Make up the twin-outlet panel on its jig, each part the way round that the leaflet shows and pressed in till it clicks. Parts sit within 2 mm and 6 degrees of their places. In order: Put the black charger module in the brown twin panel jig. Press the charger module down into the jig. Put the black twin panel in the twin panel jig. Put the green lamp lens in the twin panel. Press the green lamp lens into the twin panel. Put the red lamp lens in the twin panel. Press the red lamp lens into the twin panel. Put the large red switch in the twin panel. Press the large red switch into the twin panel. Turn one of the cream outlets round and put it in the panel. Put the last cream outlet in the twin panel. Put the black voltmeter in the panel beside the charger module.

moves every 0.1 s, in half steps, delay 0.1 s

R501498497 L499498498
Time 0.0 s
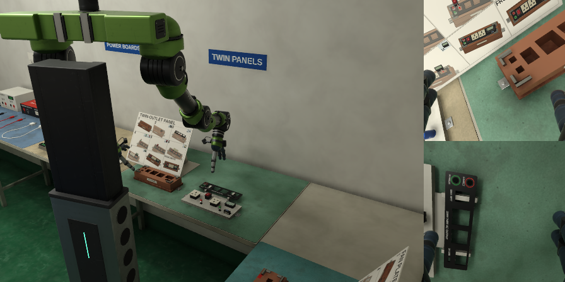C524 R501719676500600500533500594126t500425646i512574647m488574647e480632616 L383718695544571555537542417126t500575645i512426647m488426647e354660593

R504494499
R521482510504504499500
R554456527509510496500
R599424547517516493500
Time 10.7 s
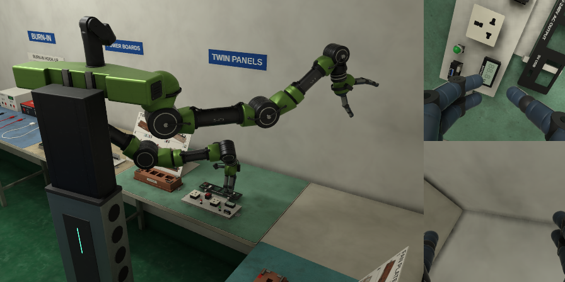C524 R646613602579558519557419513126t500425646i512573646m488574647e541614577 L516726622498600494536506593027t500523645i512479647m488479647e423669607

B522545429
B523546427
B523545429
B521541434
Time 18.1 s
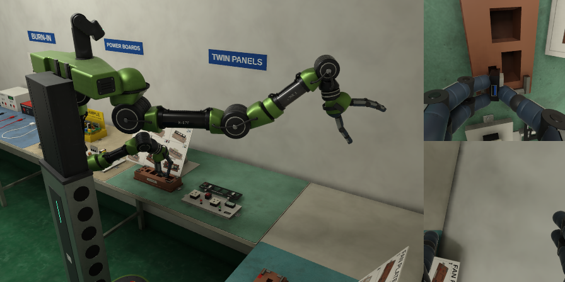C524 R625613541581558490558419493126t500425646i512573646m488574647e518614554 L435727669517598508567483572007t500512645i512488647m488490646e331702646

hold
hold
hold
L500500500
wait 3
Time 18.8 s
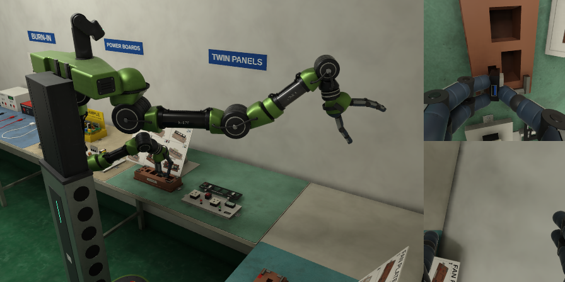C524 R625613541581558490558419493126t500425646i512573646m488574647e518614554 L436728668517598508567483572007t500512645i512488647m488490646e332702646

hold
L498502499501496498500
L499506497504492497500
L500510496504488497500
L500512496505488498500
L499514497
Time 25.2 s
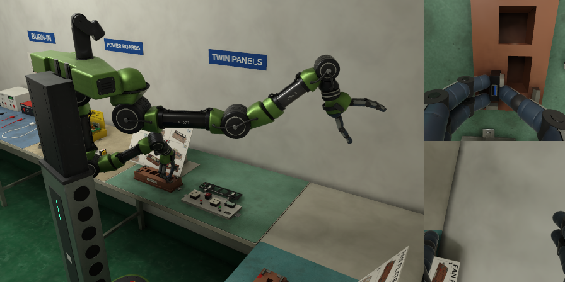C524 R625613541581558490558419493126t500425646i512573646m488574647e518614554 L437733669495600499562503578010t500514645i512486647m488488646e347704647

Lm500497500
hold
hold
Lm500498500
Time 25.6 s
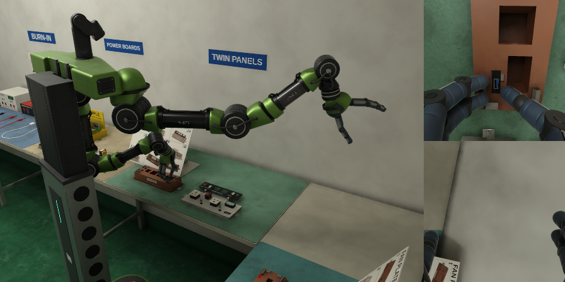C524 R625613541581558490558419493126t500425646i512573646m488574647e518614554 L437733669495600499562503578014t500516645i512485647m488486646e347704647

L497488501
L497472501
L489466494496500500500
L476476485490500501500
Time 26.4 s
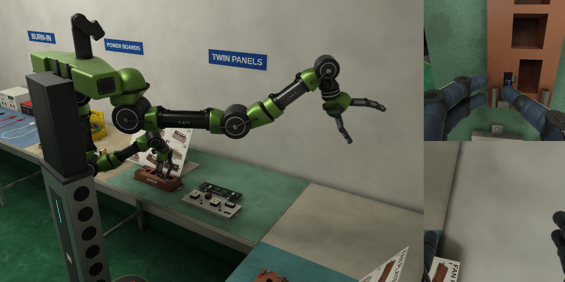C524 R625613541581558490558419493126t500425646i512573646m488574647e518614554 L433731667495600493562509578015t500517645i512484647m488485646e345704646

L498518499
L498510499
hold
hold
L496500498t500501501
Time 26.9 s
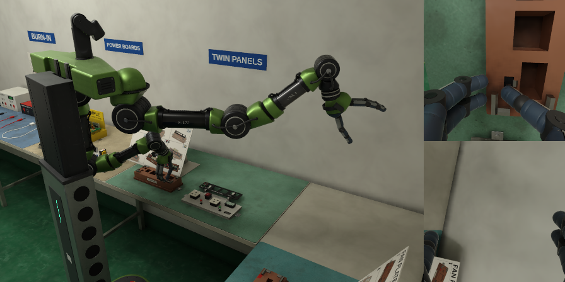C524 R625613541581558490558419493126t500425646i512573646m488574647e518614554 L433733667495600494562508578015t500516645i512484647m488485646e344704646

L496494498
L496492498
L497492501t500501501
hold
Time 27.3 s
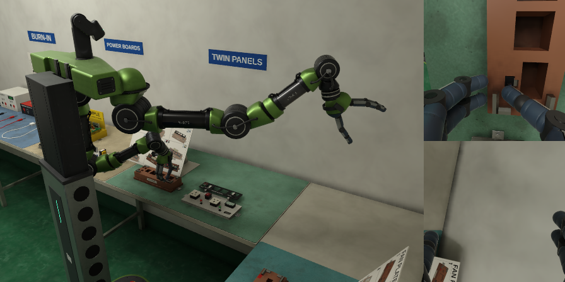C524 R625613541581558490558419493126t500425646i512573646m488574647e518614554 L433733666494600493562509578016t500517646i512484647m488485646e344704646

Lt500499500
hold
hold
L501472498502500496500t500504500i500495500m500495501
L508446498503498490500t500513500i500487500m500487501
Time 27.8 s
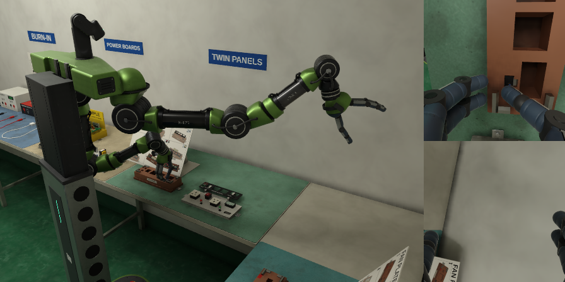C524 R625613541581558490558419493126t500425646i512573646m488574647e518614554 L433732666495600493562508578016t500517646i512484647m488484646e344704646

L531428494507498479500t500521500i500479500m500479501
L556432489510498469500t500523500i500477500m500477500
L574448486512496461500t500516499
L582466483511496458500
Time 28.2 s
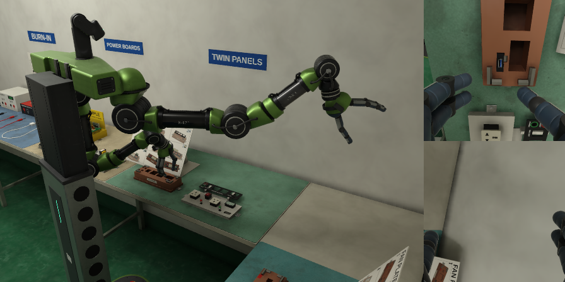C524 R625613541581558490558419493126t500425646i512573646m488574647e518614554 L442720665510599498561495579063t500541646i512461647m488461647e348704647

L582484483510496456500
L584492484509498455500
L588498484509498455500
L598500483507496458500
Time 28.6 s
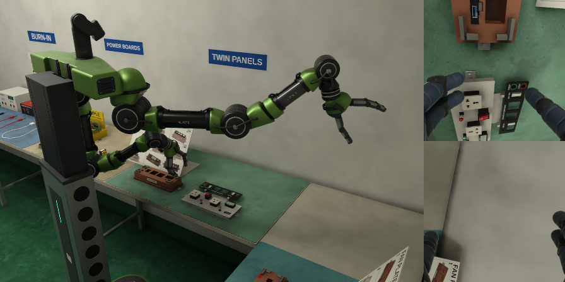C524 R625613541581558490558419493126t500425646i512573646m488574647e518614554 L458718662535593504556476579069t500544645i512457647m488458647e348704647

L611500481502496476500
L621500479495496497500
L620500481491498520500
L614500482491498534500
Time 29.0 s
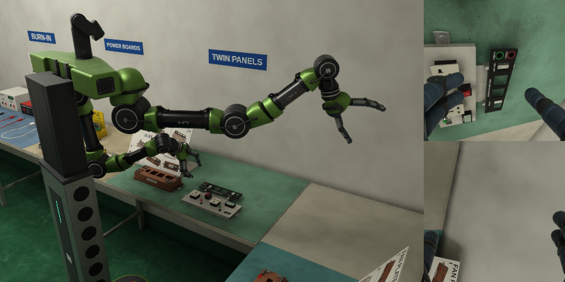C524 R625613541581558490558419493126t500425646i512573646m488574647e518614554 L475718659543590504552472581069t500544645i512457647m488458647e358703647

L606502485491498541500
L599508486493498542500
L593522484493498542500
L585538487494498540500
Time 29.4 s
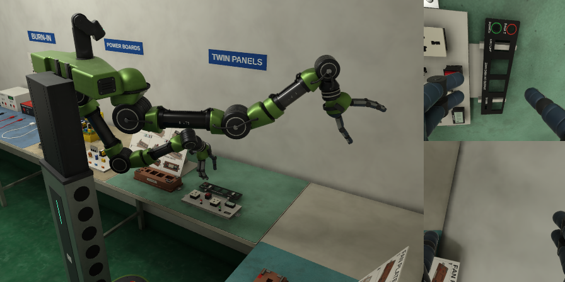C524 R625613541581558490558419493126t500425646i512573646m488574647e518614554 L493720655520598501555488582069t500544645i512457647m488458647e387696645

L562550491495498534500
L537556495497498526500
L515550497
L503538499
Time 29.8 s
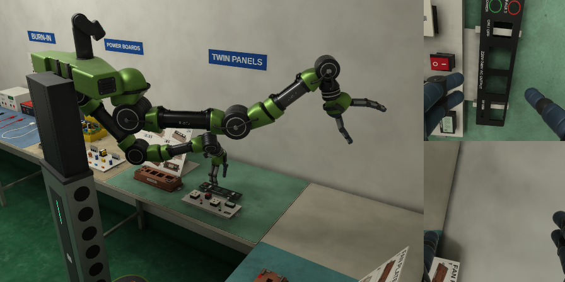C524 R626613541581558490558419493126t500425646i512573646m488574647e518614554 L504730653499600499555502583069t500544645i512457647m488458647e408683644

hold
L496508500
hold
hold
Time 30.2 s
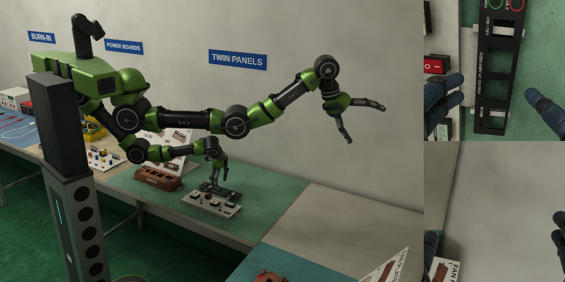C524 R625613541581558490558419493126t500425646i512573646m488574647e518614554 L504733653499600499555502583069t500544645i512457647m488458647e408684644

hold
hold
L497534501
L497564501500502500500
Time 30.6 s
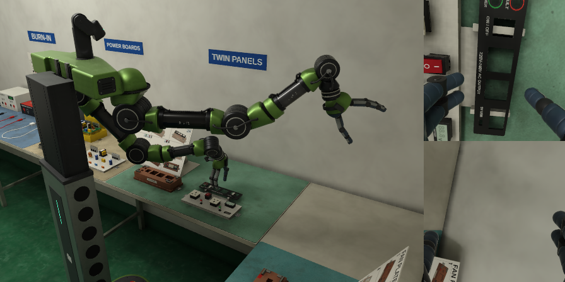C524 R625613541581558490558419493126t500425646i512573646m488574647e518614554 L504734653499600499555501583069t500544645i512457647m488458647e408684644

L497568501
L497544501
L497520501
hold
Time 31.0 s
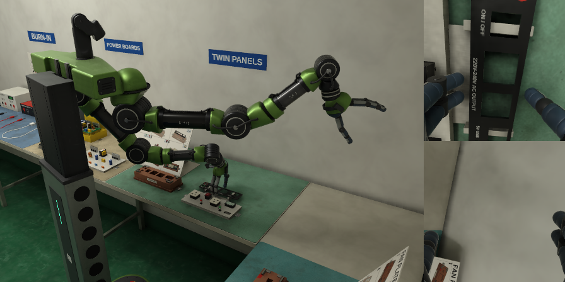C524 R625613541581558490558419493126t500425646i512573646m488574647e518614554 L504743654499600499556502583069t500544645i512457647m488458647e408684644

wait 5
L498496499
hold
hold
hold
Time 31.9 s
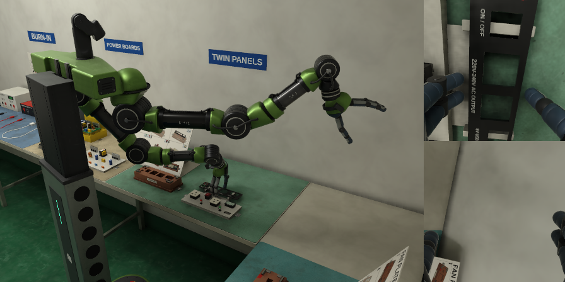C524 R625613541581558490558419493126t500425646i512573646m488574647e518614554 L504744653499600499556502583069t500544645i512457647m488458647e408684644

Lt500495500i500504500m500504500
Lt500488500i500512500m500512500
Lt500488501
Lt500498500i500501500m500501500
Lt500494499i500503499m500503499
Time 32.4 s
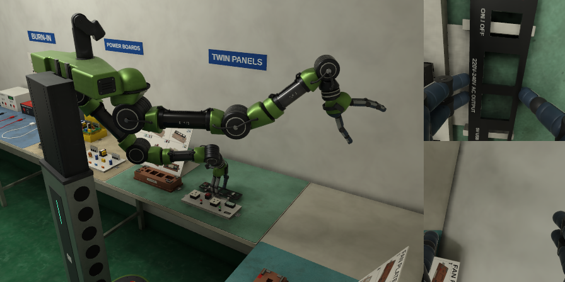C524 R625613541581558490558419493126t500425646i512573646m488574647e518614554 L504743653499600499556502583056t500536646i512464647m488464647e408684644

Lt500488497i500508498m500508498
L497496501t500484497i500512498m500512498
L497484501m500512498
L497468501t500484497i500514498m500514498
L495438502500500496500
L486414504500500491500
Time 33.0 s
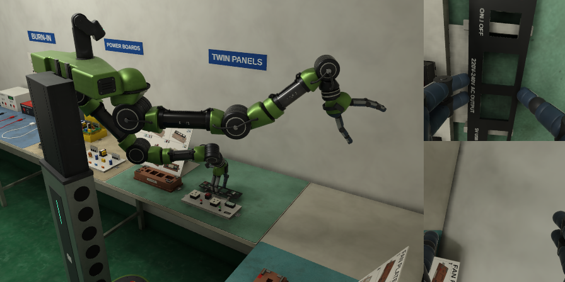C524 R625613541581558490558419493126t500425646i512573646m488574647e518614554 L504741654499600499556501583053t500534645i512465647m488465647e407684644

L465396510501500482500
L439396519503500477500
L409416530505500471500
L387440536506498469500
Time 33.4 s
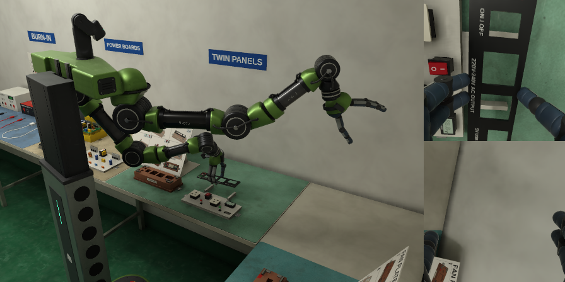C524 R625613541581558490558419493126t500425646i512573646m488574647e518614554 L499724656510599500556495583053t500534645i512465647m488465647e396692645

L372466542507498470500
L369484545509500475500
L366496545507500483500
L368500546507500492500
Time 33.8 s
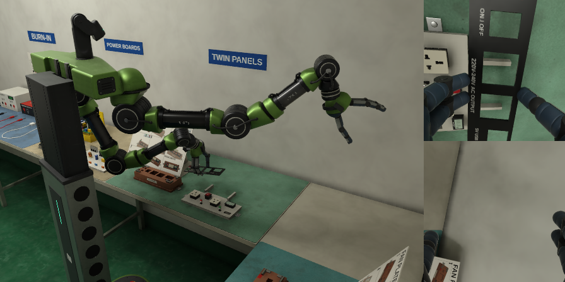C524 R625613541581558490558419493126t500425646i512573646m488574647e518614554 L481718662526597503554483583053t500534645i512465647m488465647e377700647

L369500545504498500500
L370498546505498507500
L371498544500498516500
L372498547498500524500
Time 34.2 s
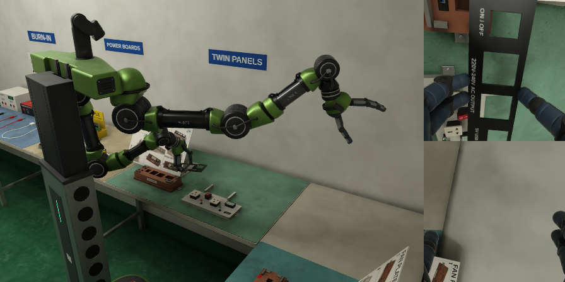C524 R625613541581558490558419493126t500425646i512573646m488574647e518614554 L459718671528596506553479582053t500534645i512465647m488465647e355704647

L373502545493500530500
L375506546492500532500
L378520545490500531500
L387536541490500527500
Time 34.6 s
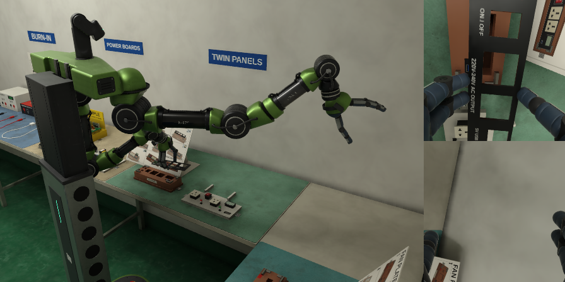C524 R625613541581558490558419493126t500425646i512573646m488574647e518614554 L437718679513599503555490583053t500534645i512465647m488465647e344704646

L413550530491500520500
L444558520492500514500
L472554510
L488542505
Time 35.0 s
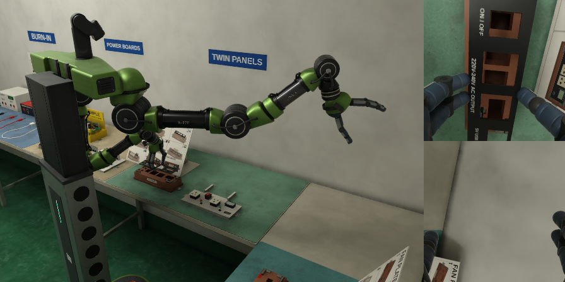C524 R625613541581558490558419493126t500425646i512573646m488574647e518614554 L422726685500600498556502583053t500534645i512465647m488465647e337703642

L496524500
hold
hold
hold
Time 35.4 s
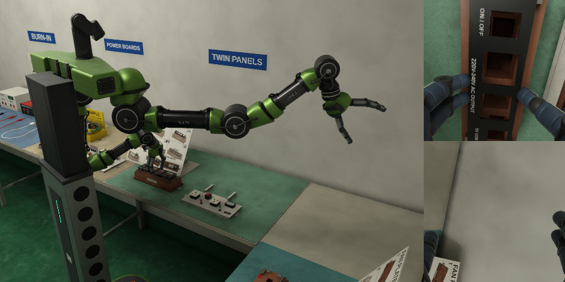C524 R625613541581558490558419493126t500425646i512573646m488574647e518614554 L420731685499600497556503583053t500534645i512465647m488465647e335702641

L497500501
L497504501503500499500
L497506501504500500500
L497508501
L497510501
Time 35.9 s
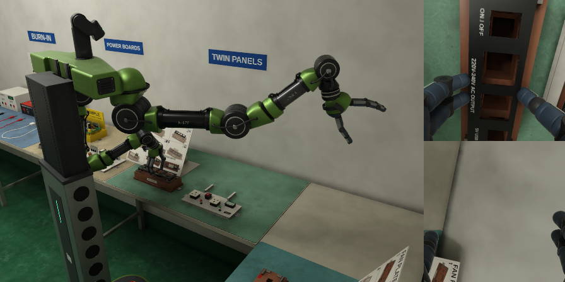C524 R625613541581558490558419493126t500425646i512573646m488574647e518614554 L420732686499600499556502583053t500534645i512465647m488465647e334702641

L497512501
L498512499
hold
hold
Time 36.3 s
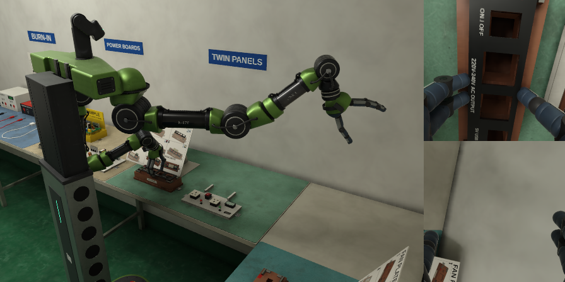C524 R625613541581558490558419493126t500425646i512573646m488574647e518614554 L420734686498600499556502583053t500534645i512465647m488465647e334702641

hold
Lt500488498i500510499m500510499
Lt500496500i500503500m500503500
Lt500501500i500499500m500499500
Lt500502500i500498500m500498500
Lt500503500i500497500m500497500
hold
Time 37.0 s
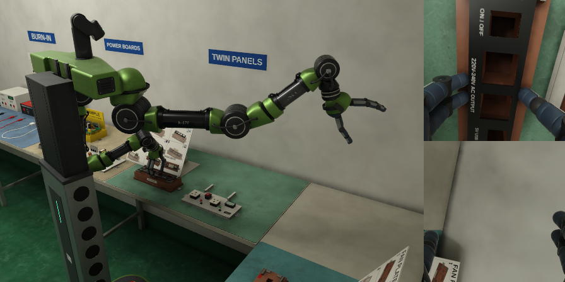C524 R625613541581558490558419493126t500425646i512573646m488574647e518614554 L420734686499600499556501583056t500536645i512463647m488463647e334702641

hold
Li500500499
L497498501t500501500
L497488501
L503476499501500498500t500502500
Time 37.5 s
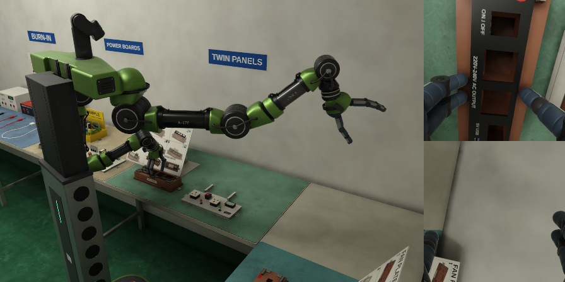C524 R625613541581558490558419493126t500425646i512573646m488574647e518614554 L420734686498600499556502583060t500538645i512462646m488461647e334702641

L526474494511500492500t500501500i500500501m500501500
L555480491521500486500
L576484487528500481500
L580488487528502479500
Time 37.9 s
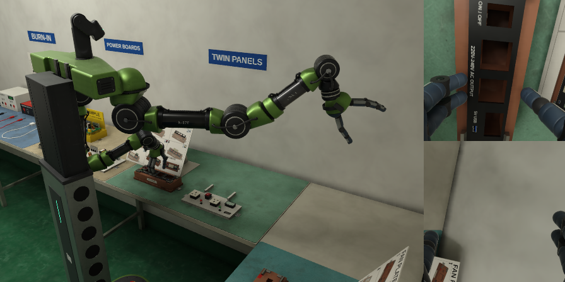C524 R625613541581558490558419493126t500425646i512573646m488574647e518614554 L426731685503600507556493583061t500539645i512461647m488461647e336703643

L556498489519502485500
L528510495
L507524499504500497500
L500532500
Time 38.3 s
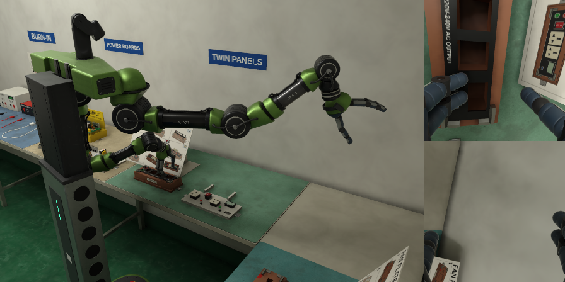C524 R625613541581558490558419493126t500425646i512573646m488574647e518614554 L436731683511598517555480581061t500539645i512462647m488462647e337703645

L497536501
L496540500i500499500m500499500
L498540504
L499534506i500496502m500495502
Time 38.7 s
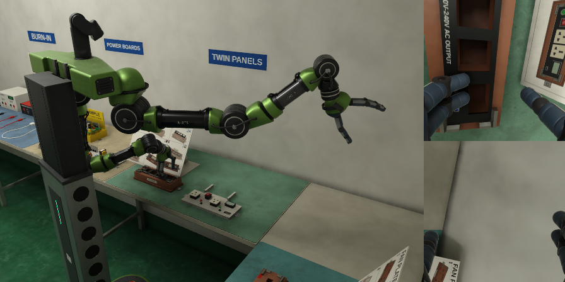C524 R624613540581558490557419492126t500425646i512573646m488574647e518614554 L436732683511598516555480581057t500539645i512465645m488465645e337703645

L501510507i500494503m500493503
L499488506504498497500i500493504m500492504
L499484506i500493504m500492504
Li500494502m500493502
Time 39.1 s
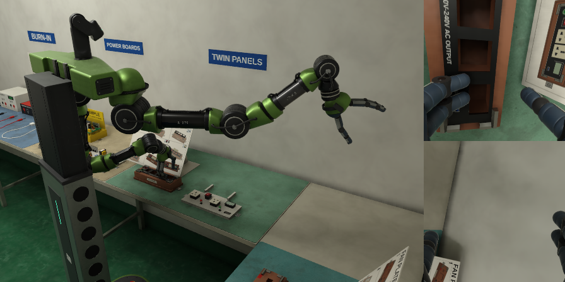C524 R625614541581558490558419493126t500425646i512573646m488574647e518614555 L436732683510598515555481581060t500539645i512462647m488462646e338703645

hold
Li500500499m500498500
Li500503499m500501500
Lm500503499
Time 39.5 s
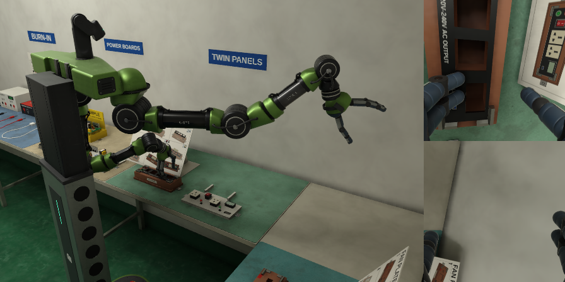C524 R625613541581558490558419493126t500425646i512573646m488574647e518614554 L436731683512598517555479581064t500539645i512459647m488457648e337703645

Lm500504499
hold
L498508499
L496522498
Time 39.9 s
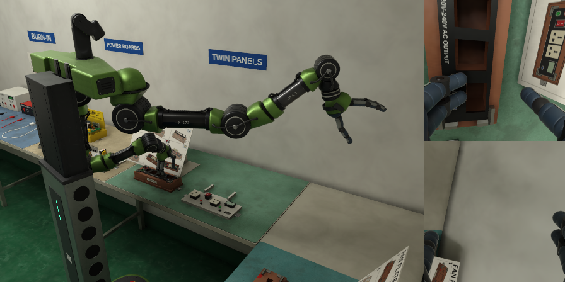C524 R625613541581558490558419493126t500425646i512573646m488574647e518614554 L436731683512598517555479581061t500539645i512461647m488461647e337703645

L496534498
L496542500
L496546503
L500544504m500496502
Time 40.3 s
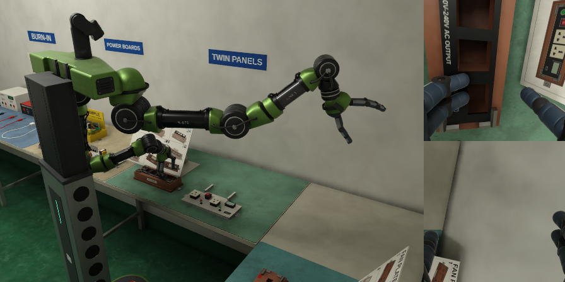C524 R624613540581558490557419492126t500425646i512573646m488574647e518614554 L436733682512598516555480581057t500539645i512465644m488465645e337703645

L501526507i500494503m500494503
L501498507i500493504m500492504
L501484507i500492504m500491504
L500486504i500492503m500491503
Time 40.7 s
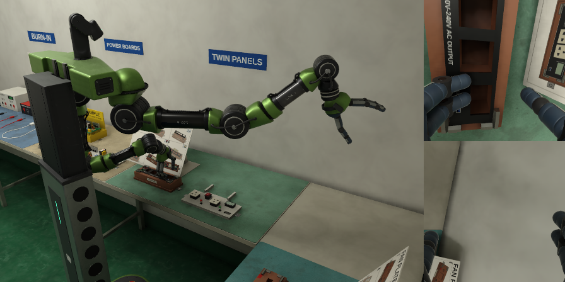C524 R625613540581558490558419492126t500425646i512573646m488574647e518614555 L436733683511598515556482581057t500539645i512465645m488465645e338703645

L496490500i500494502m500493502
Li500499500
Li500503499m500501500
Lm500504498
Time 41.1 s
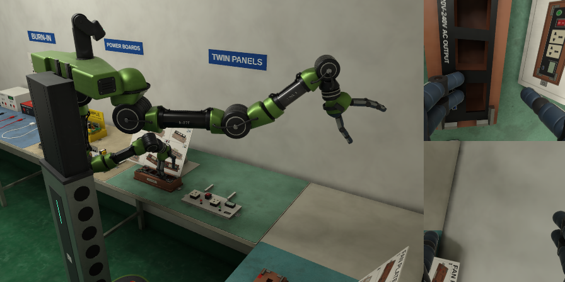C524 R625613541581558490558419493126t500425646i512573646m488574647e518614554 L436731683511598517555480581065t500539645i512458648m488456648e337703645

Li500503499m500505498
hold
L499500502
L499500502
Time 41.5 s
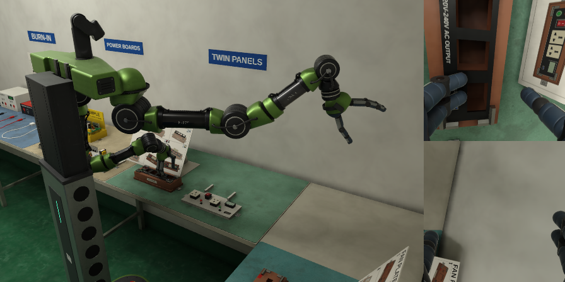C524 R625613541581558490558419493126t500425646i512573646m488574647e518614554 L436731683512598517555479581061t500539645i512461647m488461647e337703645

hold
hold
hold
hold
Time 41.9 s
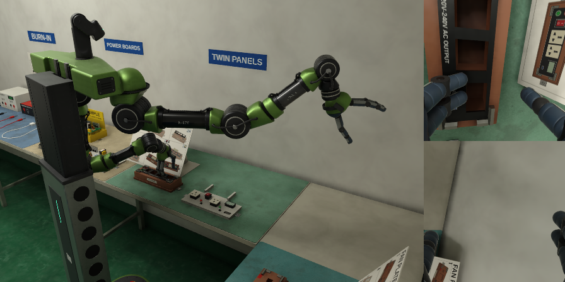C524 R625613541581558490558419493126t500425646i512573646m488574647e518614554 L436731683512598517555479581061t500539645i512461647m488461646e337703645

L501472498501500498500t500492500i500508500m500508500
L507446490501500494500t500488500i500512500m500512500
L530432466499498486500t500488500i500512500m500512500
L553438440496496477500t500488500i500512500m500512500
L573456421494496469500t500495500i500505500m500504500
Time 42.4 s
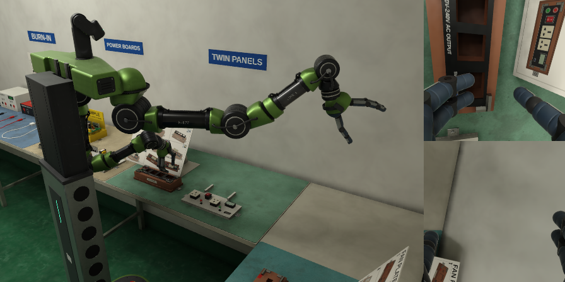C524 R625613541581558490558419493126t500425646i512573646m488574647e518614554 L438724682515597517554477581041t500529645i512471647m488471647e339703645

L585474412490496465500t500495499i500504499m500504499
L586490408484496462500t500497500i500503500m500503500
L587496406481496460500t500496500i500505500m500505500
L586500408478496465500
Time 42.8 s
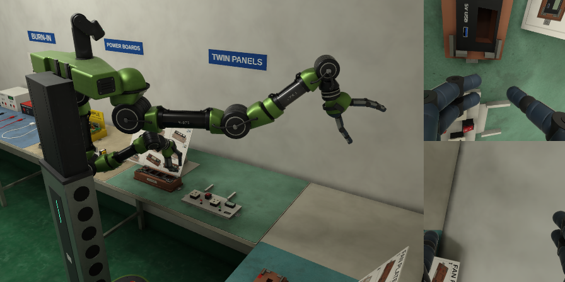C524 R625613541581558490558419493126t500425646i512573646m488574647e518614554 L454718665535593512546472584027t500522645i512478646m488478646e346704647

L589500407477496471500i500502500m500502500
L589500407478494481500t500492497i500506498m500506498
L592498407480494491500t500498499i500502499m500502499
L592498407481492506500t500494498i500505499m500505499
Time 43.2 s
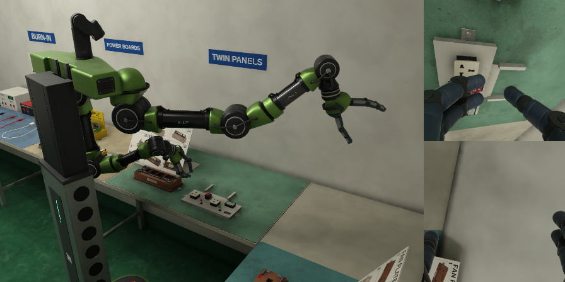C524 R625613541581558490558419493126t500425646i512573646m488574647e518614554 L470718648549587502539477589016t500516644i512483646m488483646e357703646

L594498408482492520500t500504502i500498501m500499501
L590496410486494531500
L587496415488494539500
L581500419492494544500
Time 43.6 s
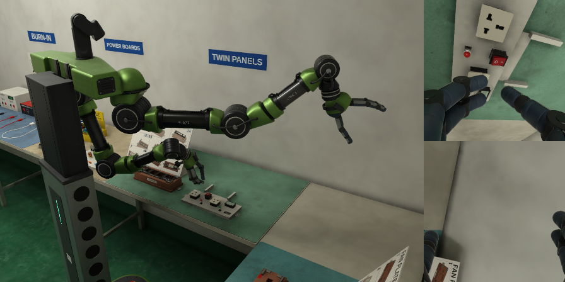C524 R625613541581558490558419493126t500425646i512573646m488574647e518614554 L485719632538592495537490592018t500518645i512483646m488483646e382698638

L578506424496494545500
L572520426498496542500
L569534433499496540500
L551548448501496532500
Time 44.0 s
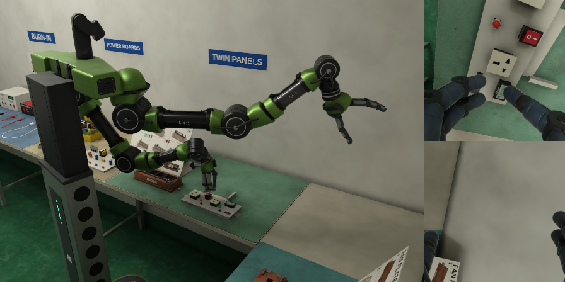C524 R625613541581558490558419493126t500425646i512573646m488574647e518614554 L499721618513599494535501594020t500519646i512482646m488483646e407683629

L532556467502496526500
L511554483
L501542494
L496526498
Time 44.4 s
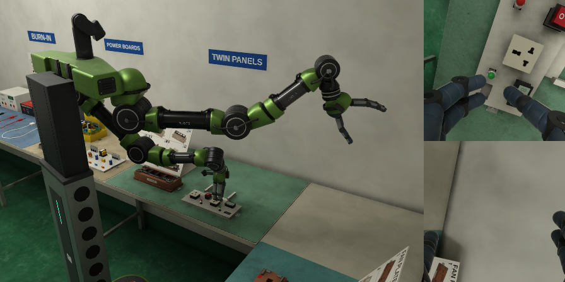C524 R625613541581558490558419493126t500425646i512573646m488574647e518614554 L504730613499600496532505595020t500519646i512482646m488483646e416673625

hold
hold
L497500501500500500500
hold
